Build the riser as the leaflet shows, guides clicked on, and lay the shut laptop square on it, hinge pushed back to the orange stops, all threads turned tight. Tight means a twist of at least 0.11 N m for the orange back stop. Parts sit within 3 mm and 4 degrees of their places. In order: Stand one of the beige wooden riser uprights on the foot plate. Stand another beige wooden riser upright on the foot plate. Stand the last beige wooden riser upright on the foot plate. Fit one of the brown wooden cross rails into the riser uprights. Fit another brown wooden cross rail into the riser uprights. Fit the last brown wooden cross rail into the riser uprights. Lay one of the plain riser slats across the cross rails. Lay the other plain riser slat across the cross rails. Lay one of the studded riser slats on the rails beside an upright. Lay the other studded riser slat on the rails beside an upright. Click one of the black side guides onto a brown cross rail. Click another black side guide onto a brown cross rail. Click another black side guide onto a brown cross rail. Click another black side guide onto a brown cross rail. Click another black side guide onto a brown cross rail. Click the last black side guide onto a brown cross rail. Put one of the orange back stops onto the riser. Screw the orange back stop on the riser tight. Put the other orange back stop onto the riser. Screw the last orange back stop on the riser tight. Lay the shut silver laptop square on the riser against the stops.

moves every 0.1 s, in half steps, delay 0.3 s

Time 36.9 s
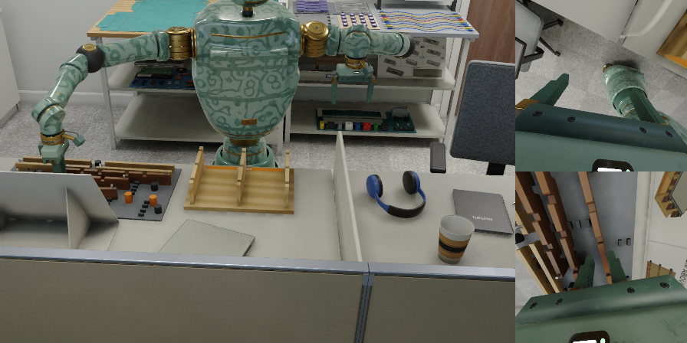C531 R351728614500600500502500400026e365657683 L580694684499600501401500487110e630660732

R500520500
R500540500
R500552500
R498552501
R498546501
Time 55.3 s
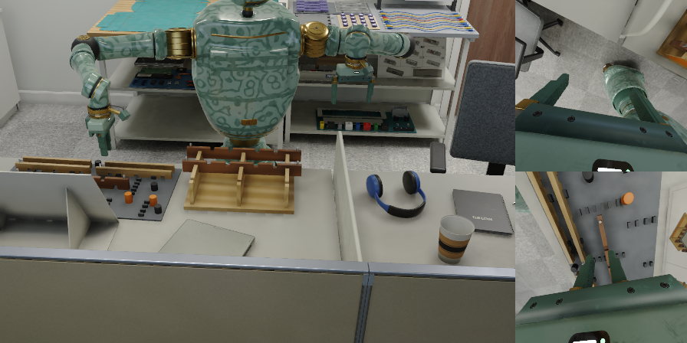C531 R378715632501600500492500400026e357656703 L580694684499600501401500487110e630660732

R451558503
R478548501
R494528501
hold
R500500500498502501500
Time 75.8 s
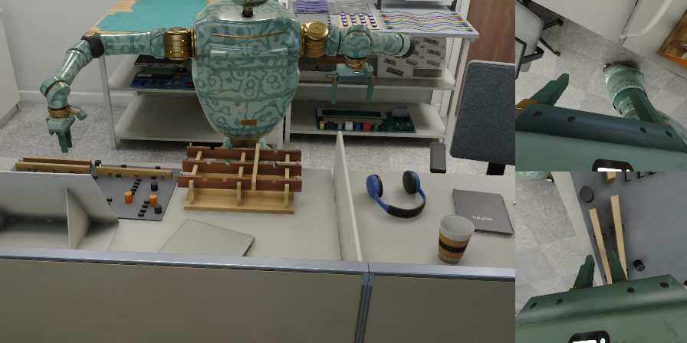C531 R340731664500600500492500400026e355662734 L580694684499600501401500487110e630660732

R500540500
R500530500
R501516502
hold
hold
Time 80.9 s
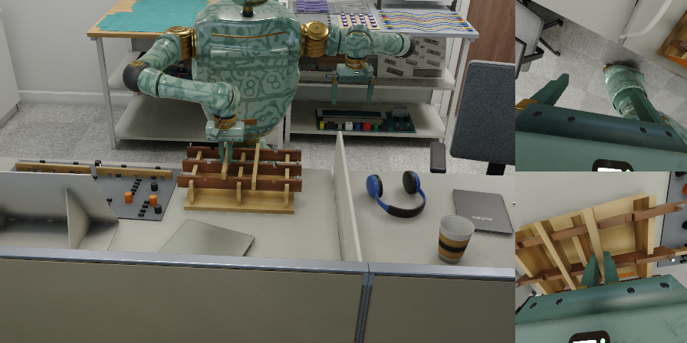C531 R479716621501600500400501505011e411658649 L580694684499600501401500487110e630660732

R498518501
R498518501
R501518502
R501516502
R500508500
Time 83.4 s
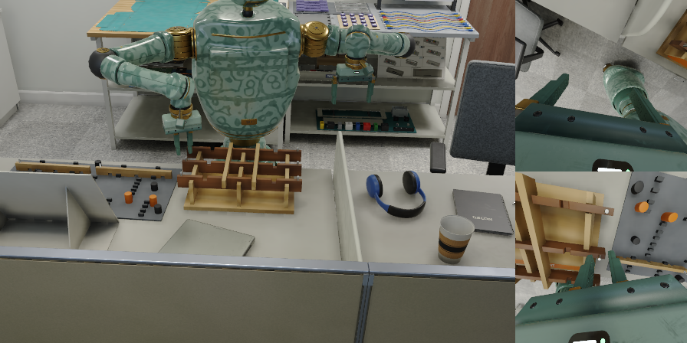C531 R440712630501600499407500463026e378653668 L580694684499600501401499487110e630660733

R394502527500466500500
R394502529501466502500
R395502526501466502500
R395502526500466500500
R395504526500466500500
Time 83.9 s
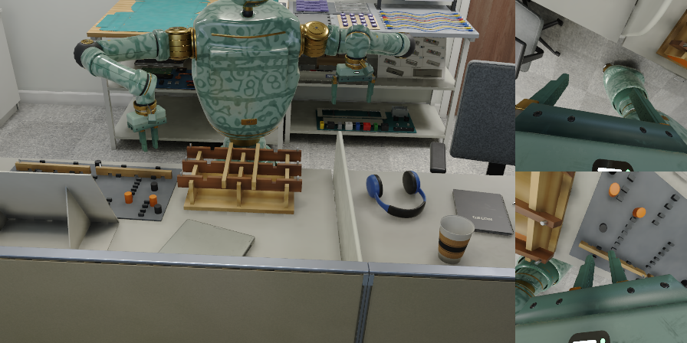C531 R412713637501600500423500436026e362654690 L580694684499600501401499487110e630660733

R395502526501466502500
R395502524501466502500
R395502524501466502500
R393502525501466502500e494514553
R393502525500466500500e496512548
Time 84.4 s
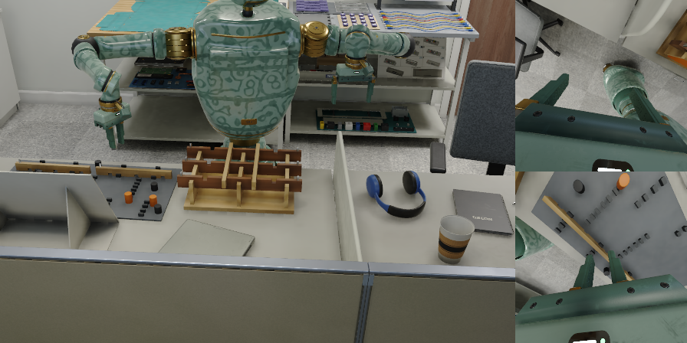C531 R381714644501600500450500413026e355658710 L580694684499600501401500487110e630660733

R395502526500466500500e495508542
R397506525501468502500e497504532
R399518524501468502500e497504523
R418546518499474503500e498504514
R442570513499482503500e498504505
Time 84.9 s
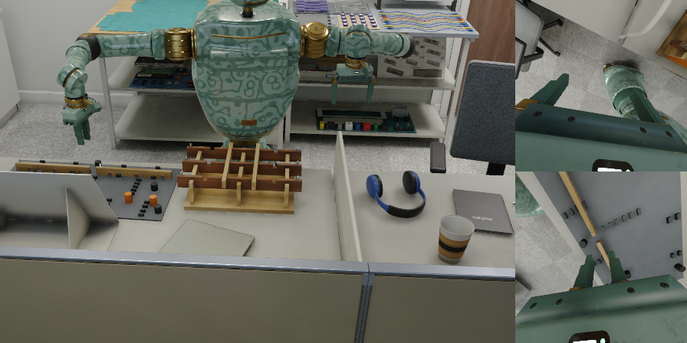C531 R356715650501600500476500403026e354660723 L580694684499600501401500487110e630660732

R470570507e500504496
R488556503500496500500e501504493
R498530501e500502496
Re500500500
hold
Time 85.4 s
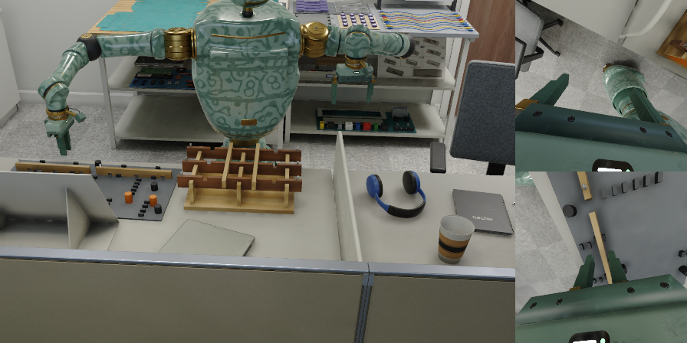C531 R343730653500600500491500400026e354661724 L580694684499600501401500487110e630660732

hold
R500514500
R498530501
R499542503
R499544503
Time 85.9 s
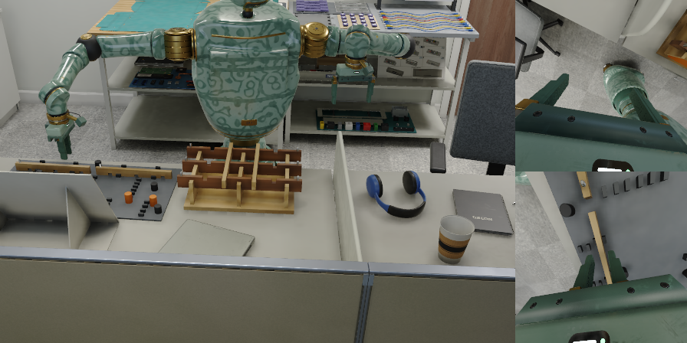C531 R343732653500600500491500400026e354661723 L580694684499600501401500487110e630660732

R500538500
R500528500
R499516503
hold
hold
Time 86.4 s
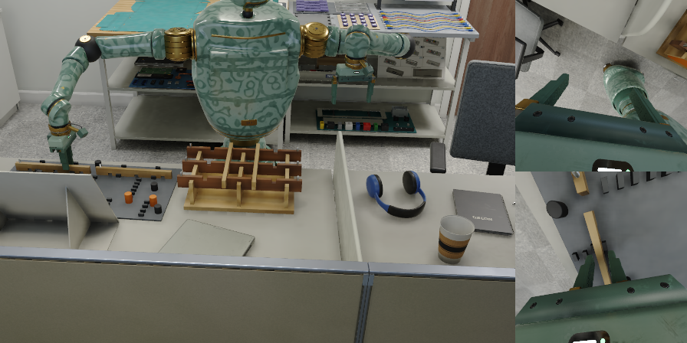C531 R342742653500600500491500400026e354662720 L580694684499600501401500487110e630660732

hold
R500498500500500500474
hold
hold
hold
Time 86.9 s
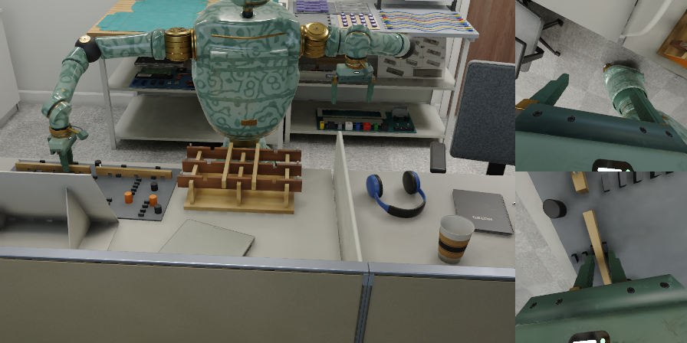C531 R342743653500600500491500400012e354662720 L580694684500600501401500487110e630660732

R500496500
R502474499
R502448499
R500420500e499500522
R500402500e498500521
R510394498500498500500e500498513
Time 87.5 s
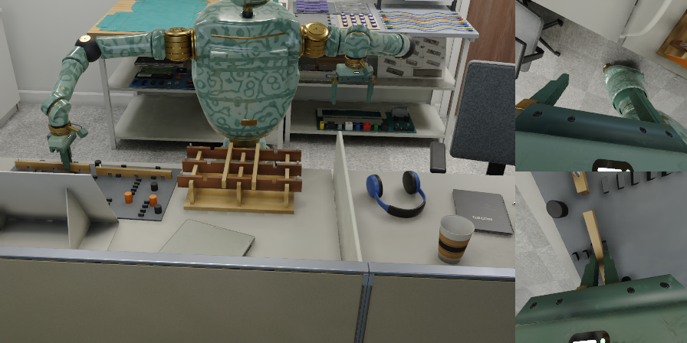C531 R343738653500600500491500400011e354661722 L580694684500600501401500487110e630660732

R523398498501494502500e502494504
R551416496503486501500
R577440495502480499500
R596468493502474499500
R607488493501472497500
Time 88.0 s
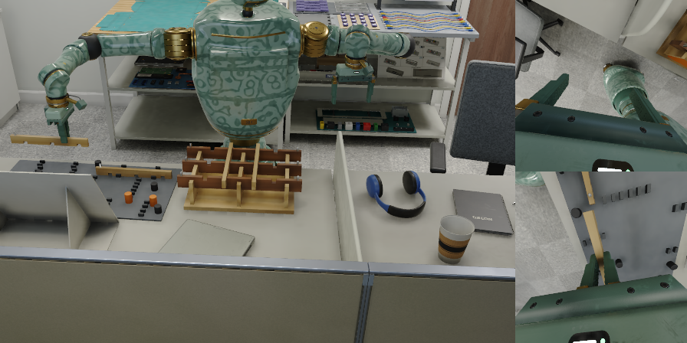C531 R348712652500600499496499400011e354660726 L580694684500600501401500487110e630660732

R611500493501470497500
R611502493499470498500
R609500494500472500500
R611500493501472497500
R611502493501470497500
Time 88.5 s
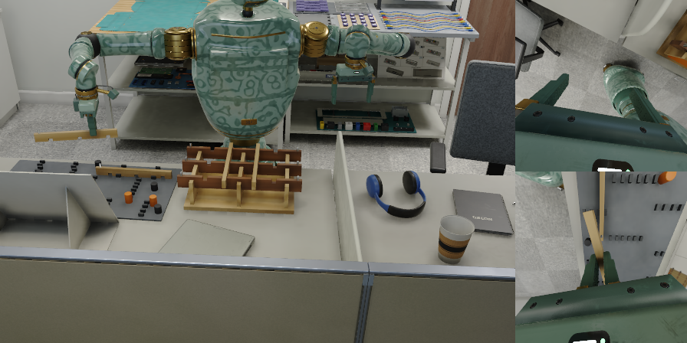C531 R375708650500600500521500402011e354658720 L580694684500600501401500487110e630660732

R609502494499470498500
R611500493499470498500
R611500493501470497500e524488414
R609502494502470499500e532482411
R609500494500472500500
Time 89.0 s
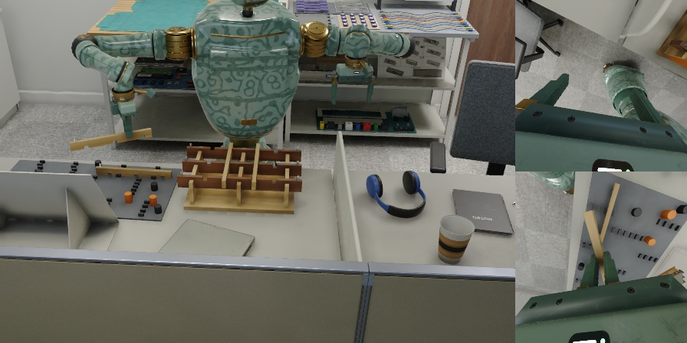C531 R407709648500600500548500412011e357657704 L580694684500600501401500487110e630660732

R609500494499472498500
R609500494499470498500
R611502493499470498500
R610502491499470498500
R610502491501470497500
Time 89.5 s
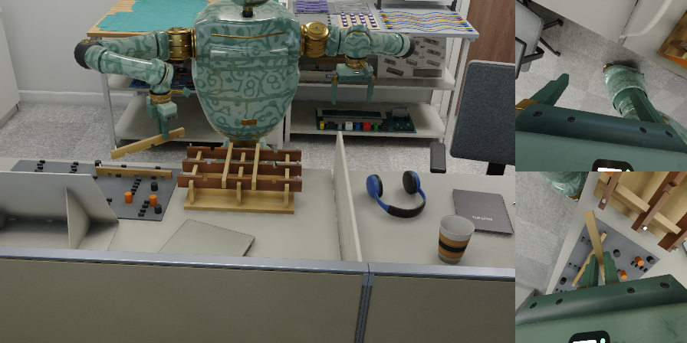C531 R436709646499600500570500428011e368653680 L580694684500600501401500487110e630660732

R609500494501472497500
R609500494499472498500
R609502494499470498500
R611502493500470500500
R611502493499470498500
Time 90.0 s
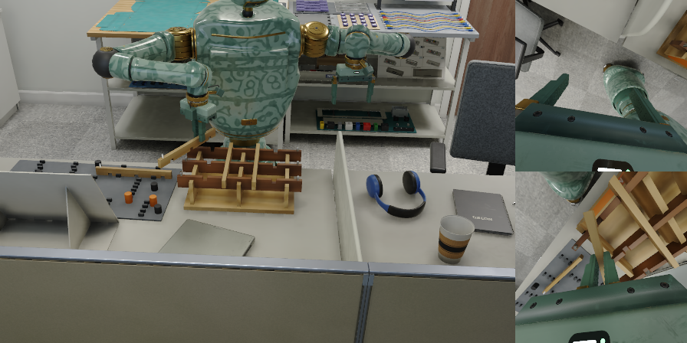C531 R462709644500600500584500446011e390652658 L580694684500600501401500487110e630660732

R610500491499472498500
R609500492499472498500
R611500493499470498500
R611502493499470498500
R605504494499472498500
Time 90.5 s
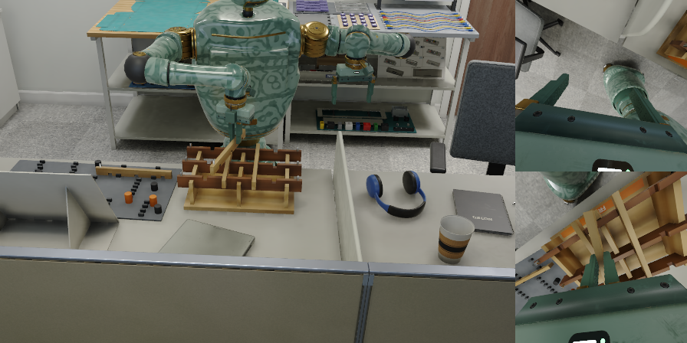C531 R491710642500600501596500471011e418650648 L580694684500600501401500487110e630660732

R594508494497474499500
R565520497497482499500
R535532499
R513524500499496498500
hold
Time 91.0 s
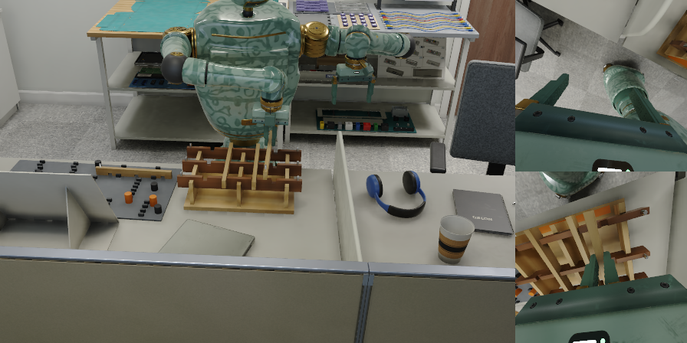C531 R516712641500600500600500493011e443650647 L580694684500600501401500487110e630660732

hold
R498500501
hold
hold
R500500500
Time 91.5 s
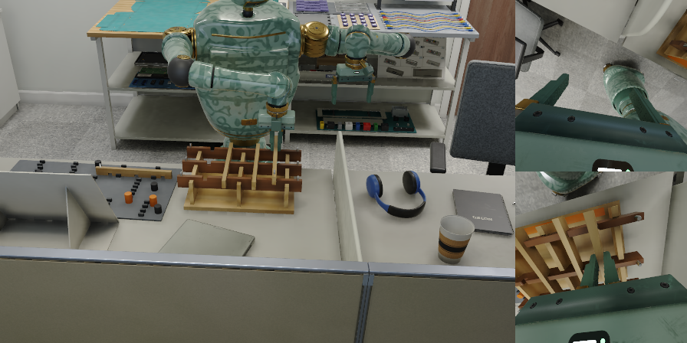C531 R517715641500600500600500495011e445652647 L580694684499600501401500487110e630660732

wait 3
R500510504
R500522509
R501524506
R501520502
R499518503
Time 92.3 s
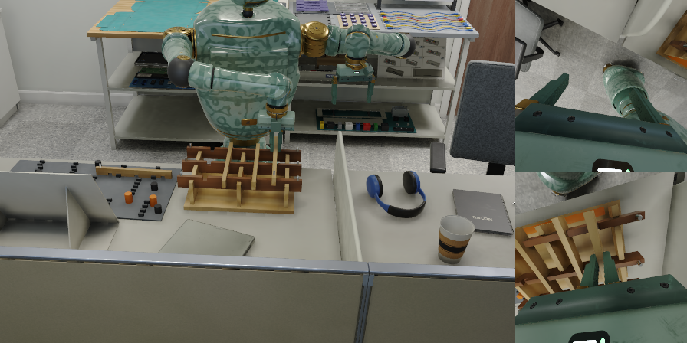C531 R517718641500600500600500495011e445654647 L580694684499600501401500487110e630660732

R499518503
R500518500
R500518500
R498510501
R498510501
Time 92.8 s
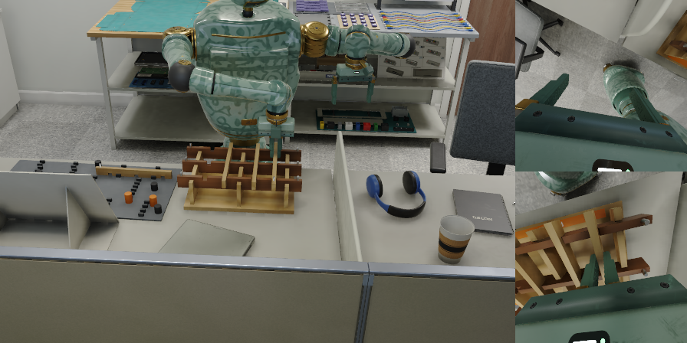C531 R517723641500600500600500495011e445657647 L580694684499600501401500487110e630660732

hold
hold
R498510501500500500515
hold
hold
hold
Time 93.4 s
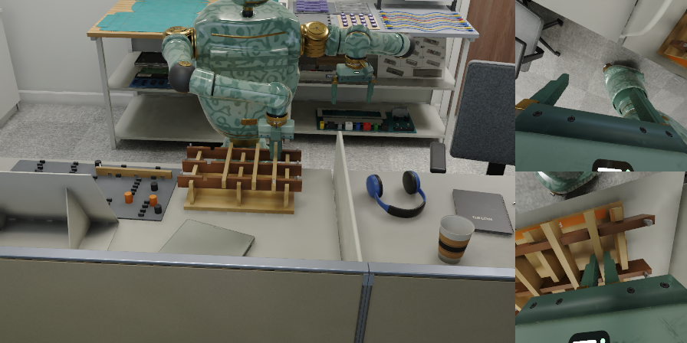C531 R517724641500600500600500495025e445658647 L580694684499600501401500487110e630660732

R501484502
R500462500
R492446502500508500500
R479442503500524500500e477474497
R462456504500540500500e463486495
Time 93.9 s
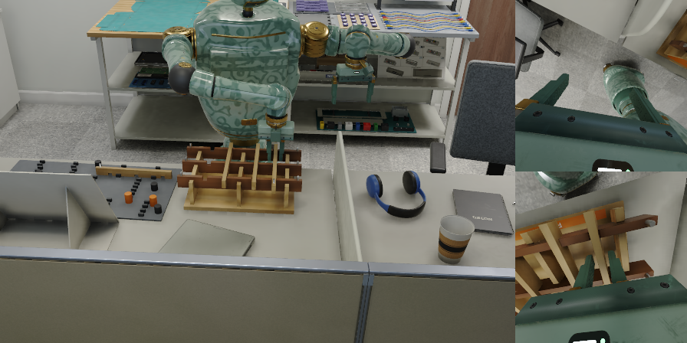C531 R517723641501600500600499495026e445656647 L580694684499600501401500487110e630660732

R446482503501556502500e447500496
R434500504501570502500e437512496
R427506505500578500500e429518500
R424506506498580501500e422520503
R422504507501582502500e426522507
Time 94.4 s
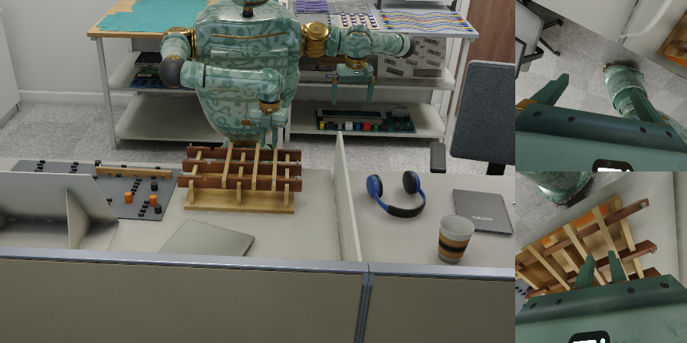C531 R508713642500600500592500462026e433654646 L580694684499600501401500487110e630660732

R424504506501582502500
R424506506501582502500
R424506506501580502500
R424506506501580502500
R424504506500582500500
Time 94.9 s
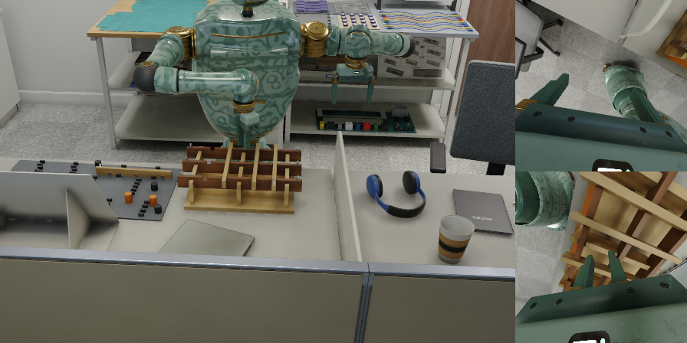C531 R488714643500600500541499409026e413659649 L580694684499600501401499487110e630660733

R424504506498582501500
R424504506501582502500
R426506506501582502500
R424506506501580502500
R424504506499580503500
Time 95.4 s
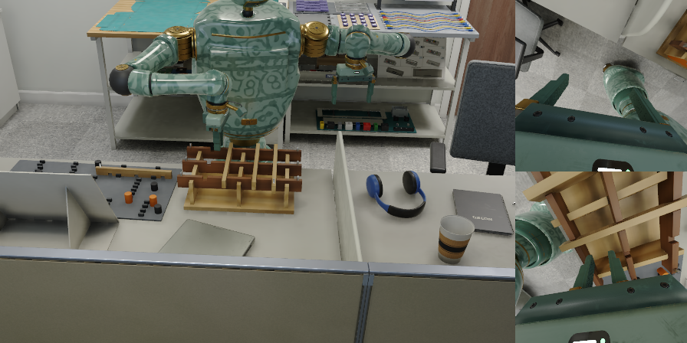C531 R467716644501600499467500406026e393664657 L580694684499600501401499487110e630660733

R424504506501582502500
R424506506501582502500
R424506506501580502500
R426504506499580503500
R426504506498582501500
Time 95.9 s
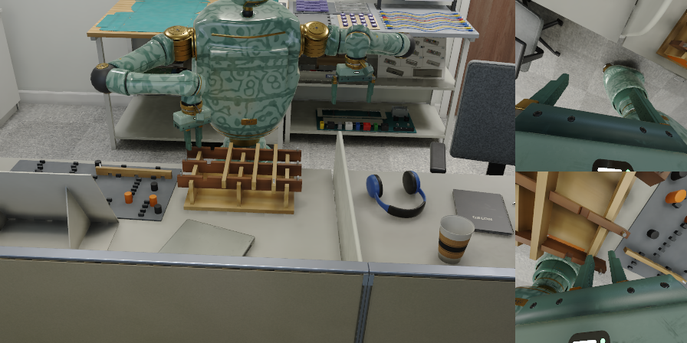C531 R445718646500600500408500461026e376667671 L580694684499600501401499487110e630660733

R426504506500582500500
R424504506501582502500
R423504505501580502500
R423504505499580503500
R424506506499582503500
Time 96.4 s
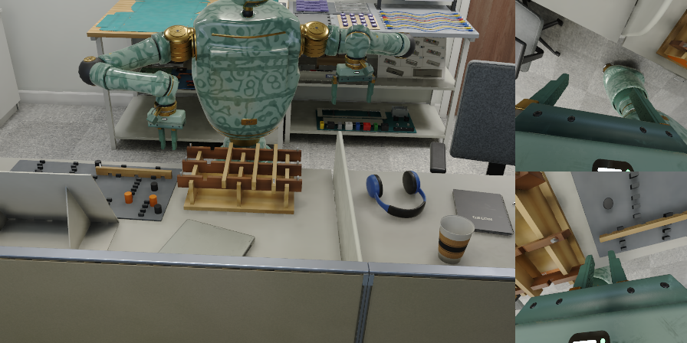C531 R427719647501600500404501528026e364666687 L580694684499600501401500487110e630660733

R426506506500582500500
R425504504500580500500
R427504505499578503500
R433504507499572503500
R443510504500562500500
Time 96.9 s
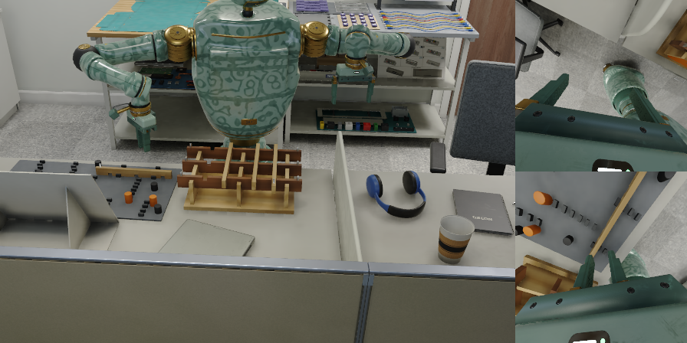C531 R406721648501600500450500587026e357660703 L580694684499600501401500487110e630660733

R453522504500550500500
R470534503500532500500
R486542502500516500500
R496536502
R498518501
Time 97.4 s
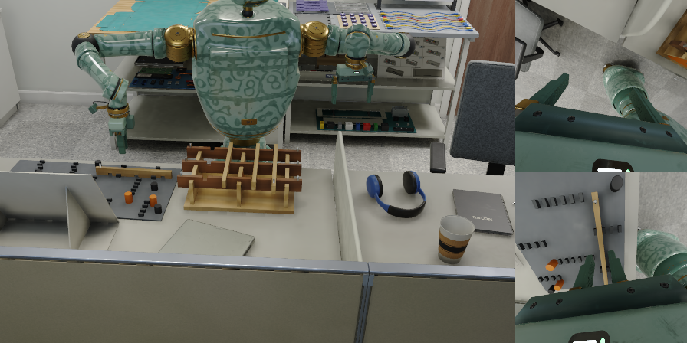C531 R390724649500600500505500600026e355656711 L580694684499600501401500487110e630660732

hold
hold
hold
hold
R503498501
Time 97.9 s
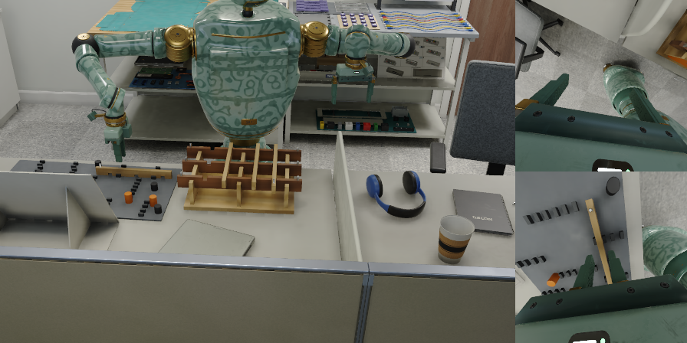C531 R389730649500600500509500600026e355657711 L580694684499600501401500487110e630660732

hold
hold
R500498500
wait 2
R500516500
R498532501
R499544503
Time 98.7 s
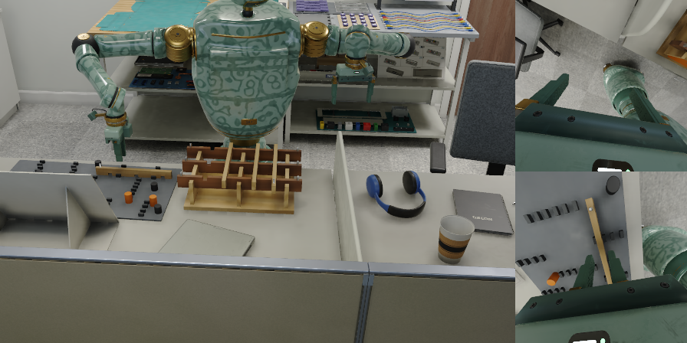C531 R390730649500600500509500600026e355657711 L580694684499600501401500487110e630660732

R499548503
R500542500
R500532500
R500518500
hold
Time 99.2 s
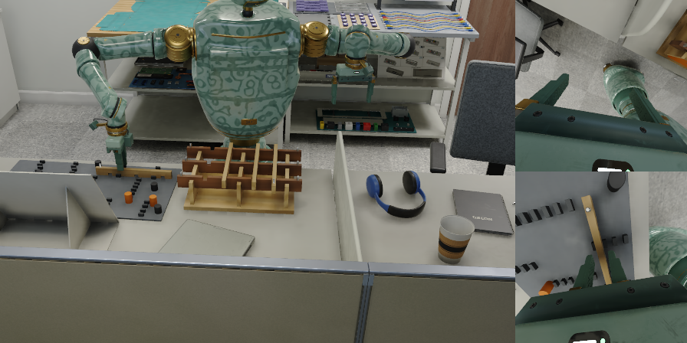C531 R390741649500600500509500600026e356660708 L580694684499600501401500487110e630660732

hold
hold
R501498502500500500474
hold
hold
hold
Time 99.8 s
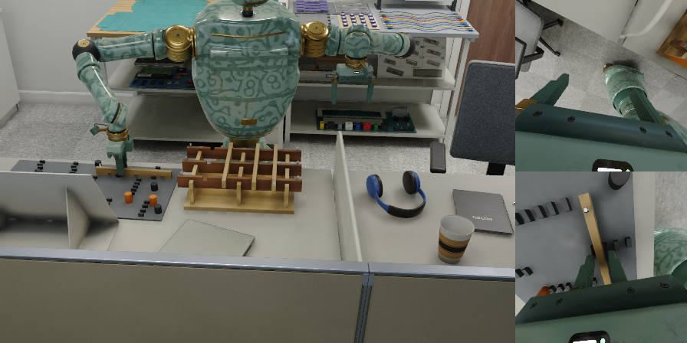C531 R390743649500600500509500600024e356661707 L580694684499600501401500487110e630660732

R500486500
R500462500
R500434500
R500410500
R504396498500498500500
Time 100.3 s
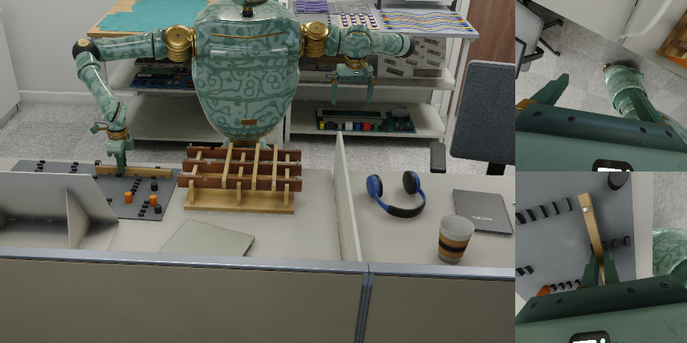C531 R390740649500600500509500600011e356659708 L580694684500600501401500487110e630660732

R509392496500494500500
R526406490500484500500
R549428482503470501500
R571458472503456501500
R583484466500448500500
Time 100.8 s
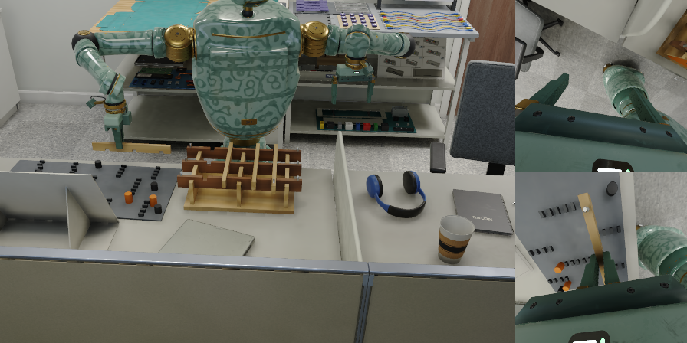C531 R392714648500600499503501600011e355655711 L580694684500600501401500487110e630660732

R590498465499446498500e531534415
R591502467499444498500
R590502465499444498500
R591502467499444498500
R591500467499444498500
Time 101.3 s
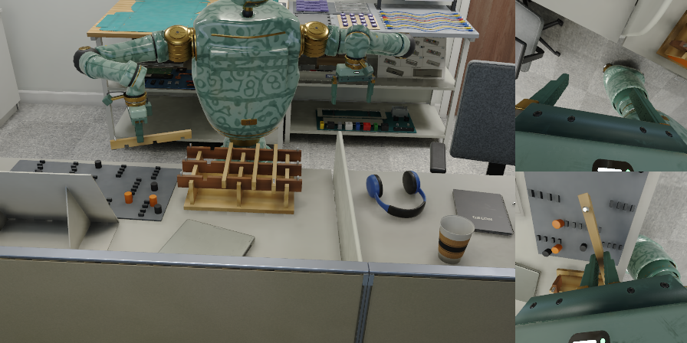C531 R414709640500600500458500591011e362664690 L580694684500600501401500487110e630660732

R588502466500444500500
R588502466500444500500
R591502467499446498500
R591502467499446498500
R588502466499446498500
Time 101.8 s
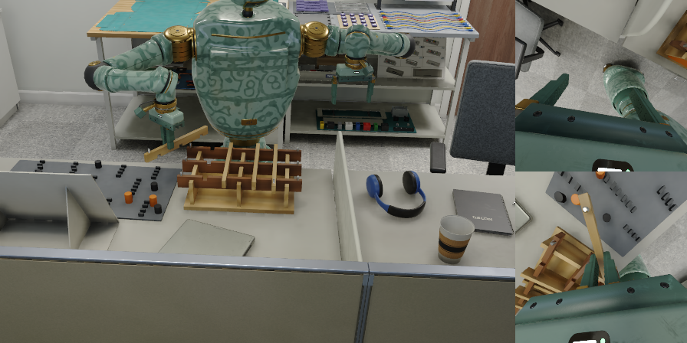C531 R438710631499600501418499558011e377667669 L580694684500600501401500487110e630660732

R581502469499448498500
R570504475499456498500
R551512481499468498500
R528526489499482498500
R510530498
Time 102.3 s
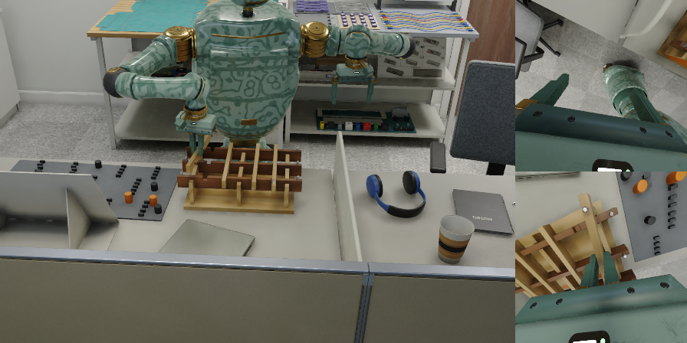C531 R460711623499600501401499513011e396666655 L580694684500600501401500487110e630660732

R502516499499498498500
hold
hold
hold
R498508501
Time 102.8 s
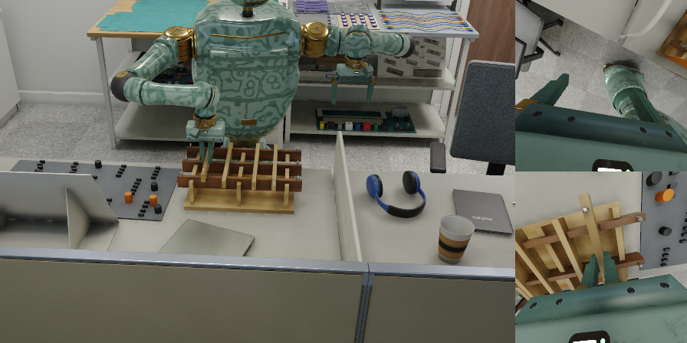C531 R464716621500600500400500505011e399668654 L580694684499600501401500487110e630660732

R497518499
R499520498
R500518500
R501518502
R501518502
R500518500
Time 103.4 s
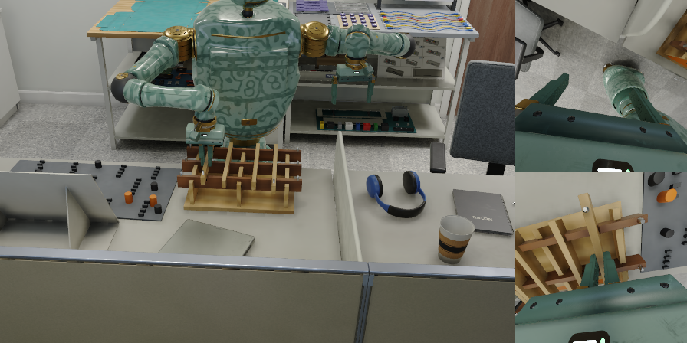C531 R464719620500600500400500505011e399671655 L580694684499600501401500487110e630660732

R500516500
R501510502
hold
hold
R499504503502500499527
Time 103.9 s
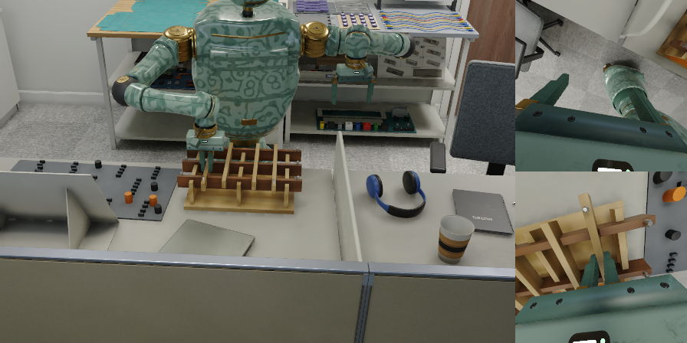C531 R464723620500600500400500505011e399673655 L580694684499600501401500487110e630660732

hold
R500502500
hold
R500494500
R500476500
